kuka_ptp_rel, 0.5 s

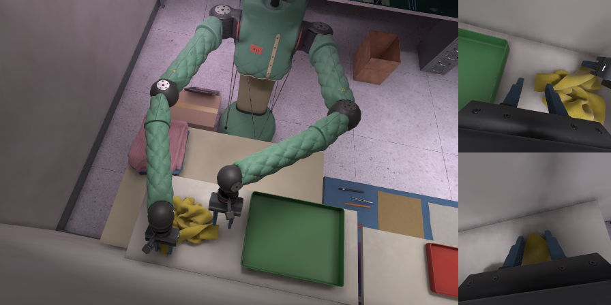R joints 97 18 -94 39 -96 65 22, 1193 -236 424, 50 1 -87, 1 -100 0, 41. L joints 105 13 -96 65 76 -72 -124, 1063 -37 515, 58 0 -82, 1 -100 0, 44. Torso joints 731. Camera 1160 -27 1434, -38 -4 -93, -20 98 4

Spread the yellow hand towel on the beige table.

R: PTP_REL {A1 -0.58, A2 -0.33, A3 0.07, A4 -0.77, A5 0.14, A6 -0.30, A7 -0.44}
L: PTP_REL {A1 -0.05, A2 -0.09, A3 0.00, A4 -0.18, A5 0.02, A6 0.02, A7 -0.10}
